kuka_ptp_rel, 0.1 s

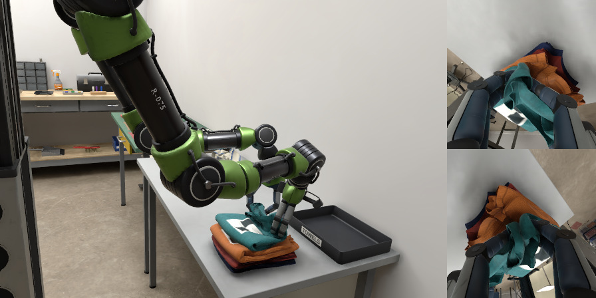R joints -12 21 74 25 -78 150, 559 -59 899, -32 0 -95, -67 -71 23, 16, tips 0 -18 145, 12 16 146, -12 16 146. L joints -12 21 73 25 -79 149, 561 63 900, -33 0 -95, 66 -72 -23, 15, tips 0 17 145, 12 -16 147, -12 -15 146. Torso joints 733. Base. Camera 36 -784 1372, 40 87 -27, 91 -41 5

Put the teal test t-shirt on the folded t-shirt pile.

R: PTP_REL {A1 -0.21, A2 -0.42, A3 0.87, A4 -0.73, A5 1.12, A6 0.03}
R: GRIP(27.2)
R: SET_index({index_x 0.0, index_y -1.5, index_z 0.0})
R: SET_middle({middle_x 0.0, middle_y -1.3, middle_z 0.0})
L: PTP_REL {A1 -0.36, A2 -0.44, A3 0.78, A4 -1.10, A5 1.36, A6 0.68}
L: GRIP(28.1)
L: SET_thumb({thumb_x 0.0, thumb_y -2.2, thumb_z -0.2})
L: SET_index({index_x 0.0, index_y 2.1, index_z 0.4})
L: SET_middle({middle_x 0.0, middle_y 1.0, middle_z 0.4})
